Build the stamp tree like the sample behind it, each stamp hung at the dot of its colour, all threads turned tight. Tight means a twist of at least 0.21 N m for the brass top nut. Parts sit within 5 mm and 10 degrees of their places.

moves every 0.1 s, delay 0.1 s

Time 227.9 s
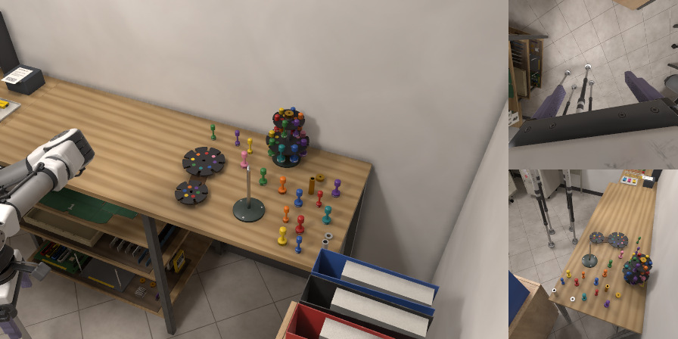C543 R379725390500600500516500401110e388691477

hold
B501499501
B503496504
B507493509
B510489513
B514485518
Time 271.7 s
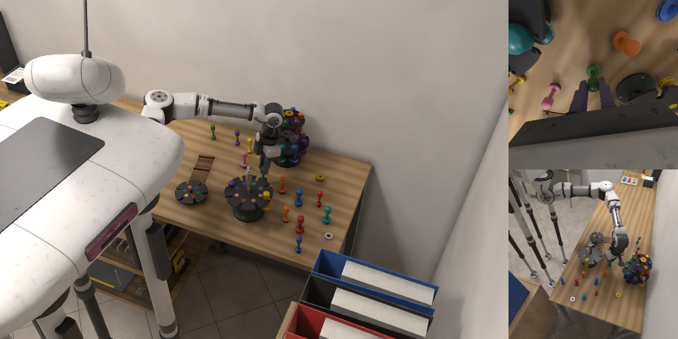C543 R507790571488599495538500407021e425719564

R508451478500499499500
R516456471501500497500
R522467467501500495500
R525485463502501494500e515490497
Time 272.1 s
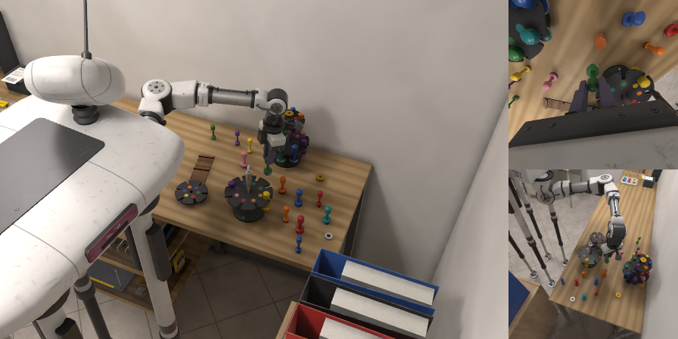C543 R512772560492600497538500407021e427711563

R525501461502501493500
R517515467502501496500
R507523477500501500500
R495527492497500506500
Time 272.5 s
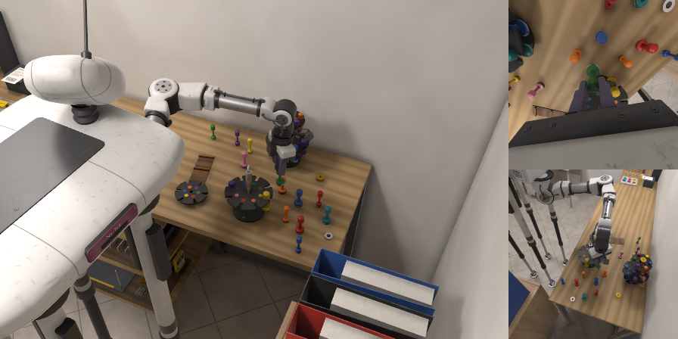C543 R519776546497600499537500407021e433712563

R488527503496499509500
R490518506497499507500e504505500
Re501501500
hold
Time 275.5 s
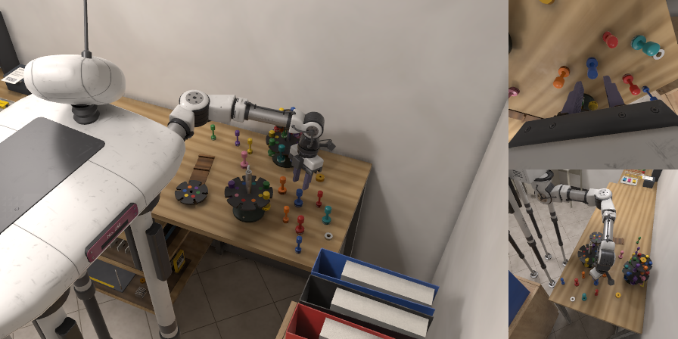C543 R537785545490599492561500420038e453718558

R499512500
R499522500
R499525500
R500519500501500500473
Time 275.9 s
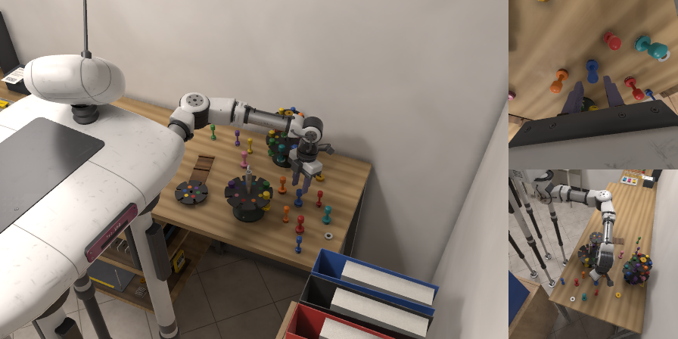C543 R536792545490599492560500420038e453722558

R500512500
R500506500
hold
hold
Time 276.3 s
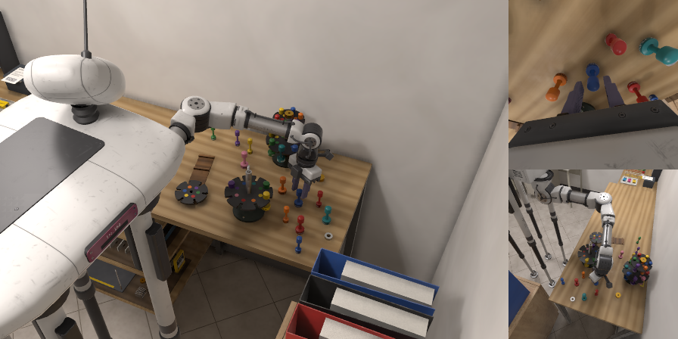C543 R536796545490599493560500420027e454724558

hold
hold
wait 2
R497482499499496501500e496488501
R492464499499490501500e491479502
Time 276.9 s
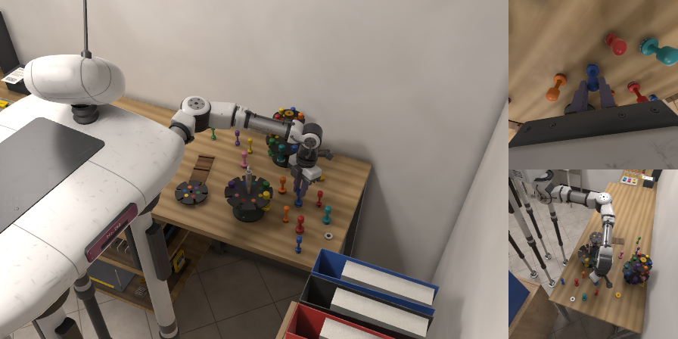C543 R536795545490599492561500421021e453722558

R481451502499480500500e476472506
R471451506500471500500e462471508
R462460519504466498500e449472509
R457476529508465496500e443474506
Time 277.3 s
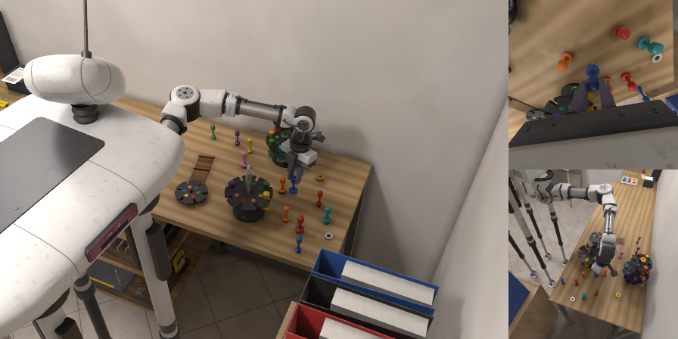C543 R527776547493599490583500444021e439710561

R451495537510465496500e437481504
R447509538510464497500e441486500
R443520530505464499500e443494498
R442525517499465500500e445501496
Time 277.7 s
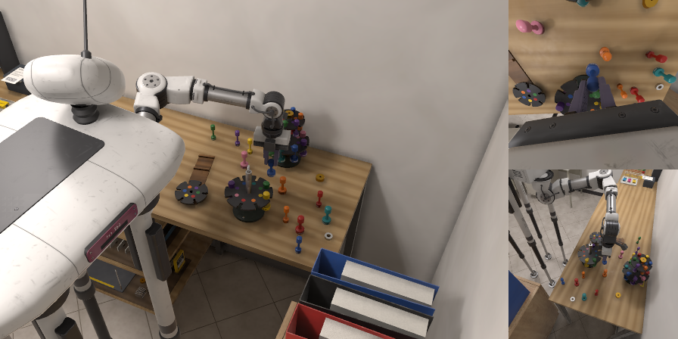C543 R507775561501600502600500492021e414704562

R446522500491467499500
R455516488486471497500
R474507488490482497500
R491502495496493499500
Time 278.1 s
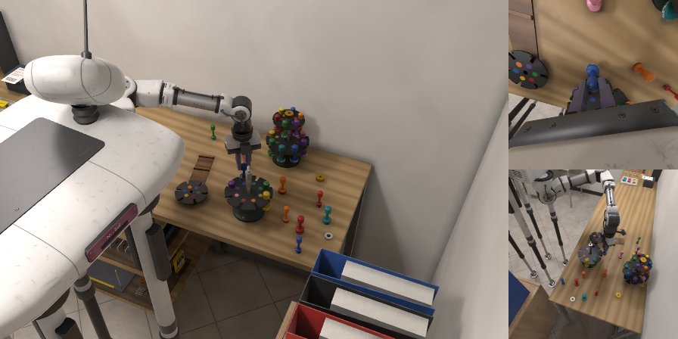C543 R486783561505599490594499535021e394709559

R500500499
hold
R501500499
R503501493
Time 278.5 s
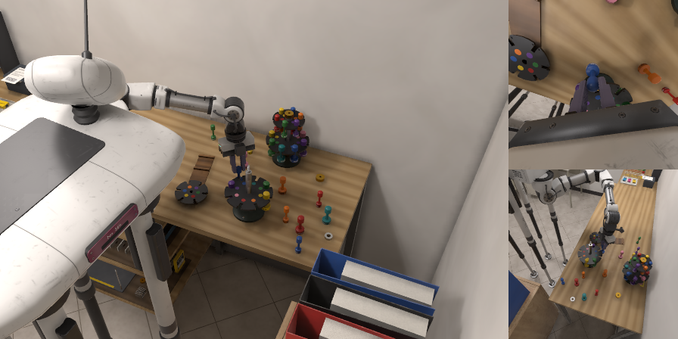C543 R485784560505599489593499538021e394709559

R506502486
R507503483
R506503484
R504503489499500500500
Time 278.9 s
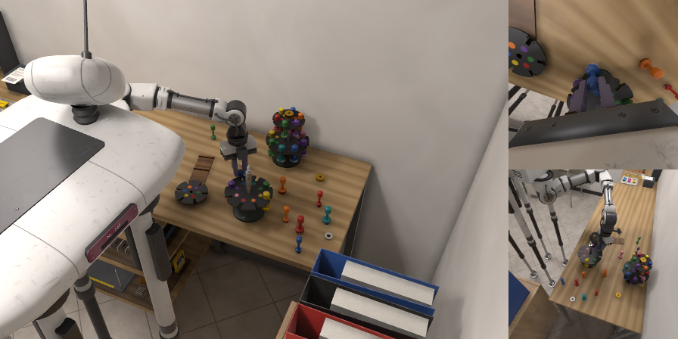C543 R487784556505599489593499538021e396709560

R502503495499500500517e504499501
R501503499
R500502500
R500502500
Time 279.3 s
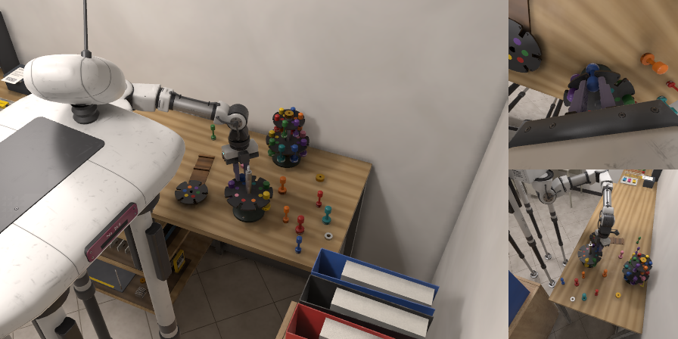C543 R488786553505599488593500538033e397709560

hold
hold
hold
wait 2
R500489500
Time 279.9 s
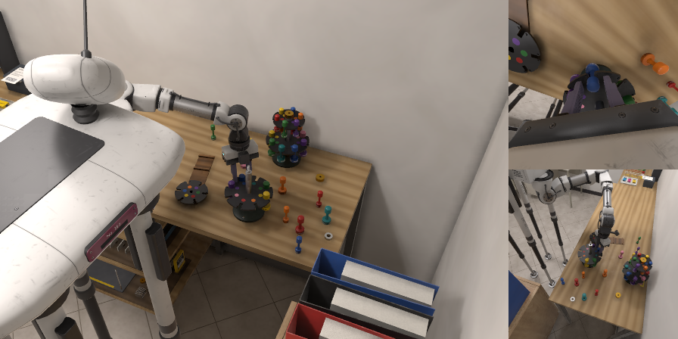C543 R488786553505599488593500538038e397709560

R502479500
R510476502501500501500
R520480505502500501500
R537486508504500501500e539491505
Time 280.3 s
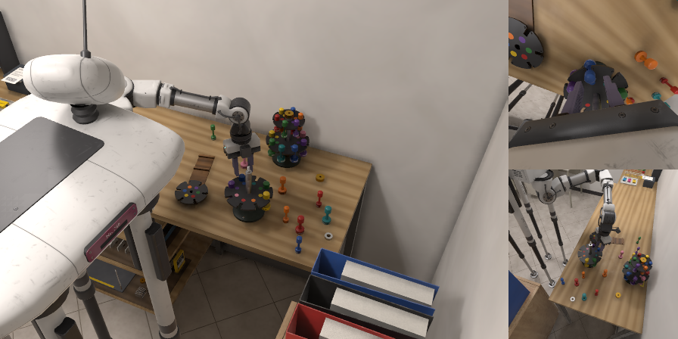C543 R492777554505599489593500538038e401705560

R549494511505500502500e554492505
R555507512505500502500
R553519512505500502500
R546525510505500502500
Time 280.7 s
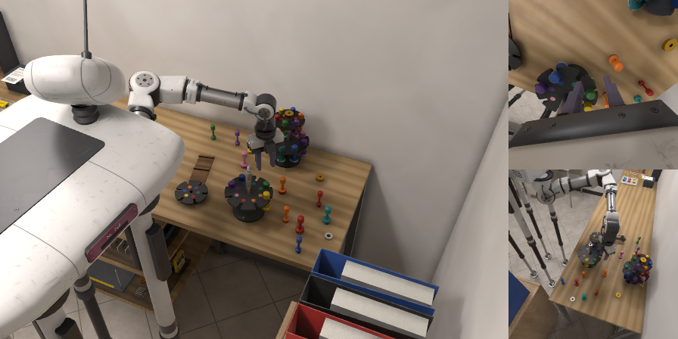C543 R513779558501600496593500538038e424706562

R537524509505500501500
R521515505504500500500
R507506502502500500500
hold
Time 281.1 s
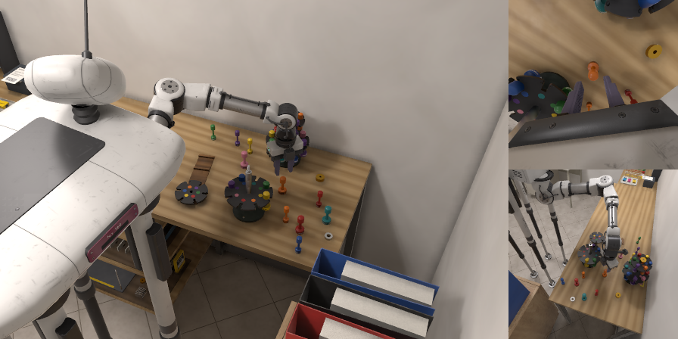C543 R523786561500600501593500538038e435710562

hold
R500512500e500504501
R500522500e502507501
R500525500
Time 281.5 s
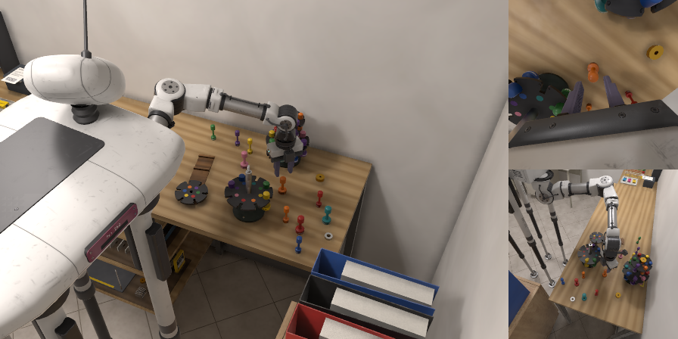C543 R523790561500600500593500538038e435711562

R500519501500500500473
R500511501
R499505500
R499502500
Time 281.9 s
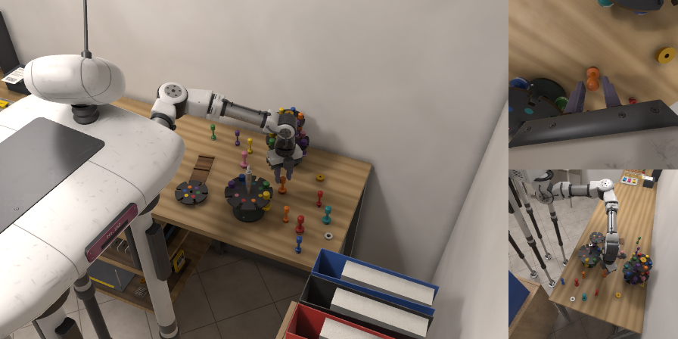C543 R523795561500600500593500538021e436714562

hold
hold
R500501500
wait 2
R500487495499500500500
R499472488498500499500
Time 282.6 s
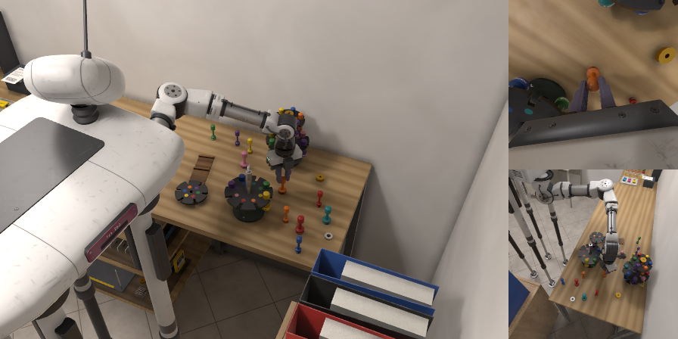C543 R523795561500600500593500538020e436714562

R499460475496500498500e491480498
R499458461494500497500e492479497
R497461451491499497500e491482497
R494468446490499497500
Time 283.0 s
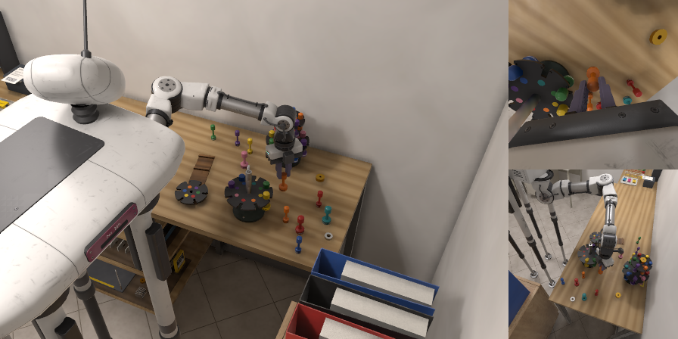C543 R523779549504600494593499538020e432706561

R488480444491500497500
R481492444494500498500e487497501
R473508450e488497500
R468520459501501501500e490495499
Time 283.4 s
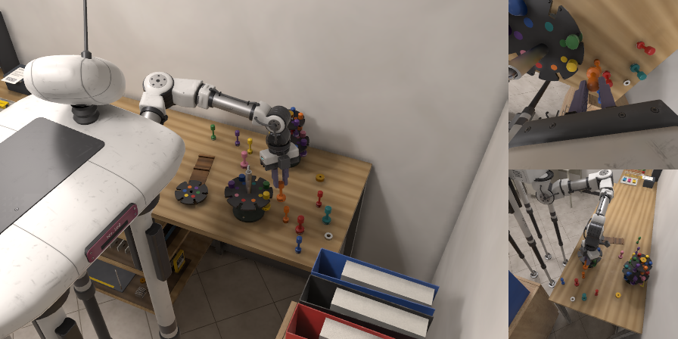C543 R517772526508598484592499539020e426704561

R466527475509501504500
R467526488516500507500e509488496
R479516496513500505500e509494498
R492506499e505499499
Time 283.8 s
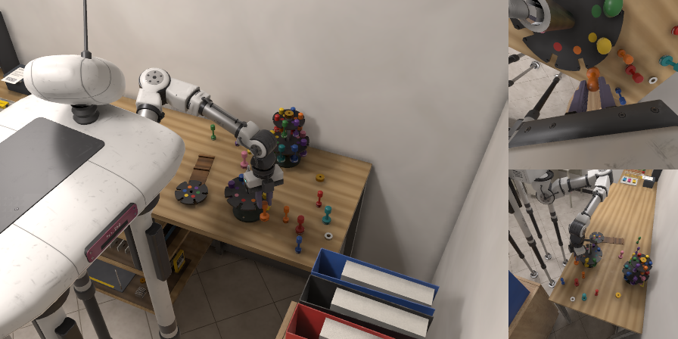C543 R504783516501600499593499538020e428700560

hold
hold
R498501507
R495502514499500501500
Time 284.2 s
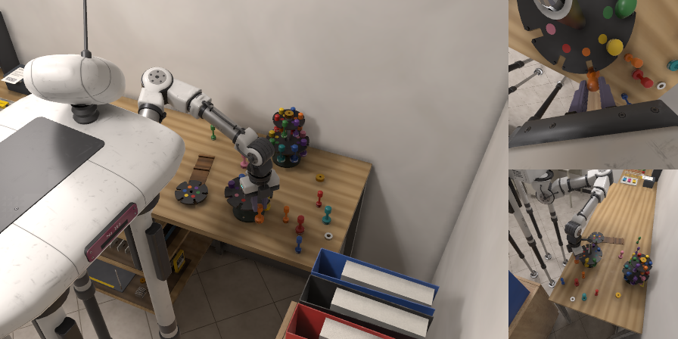C543 R503783517501600501593499538020e427700560

R493502518
R493502516500500500500
R496503511
R498503505500500500517
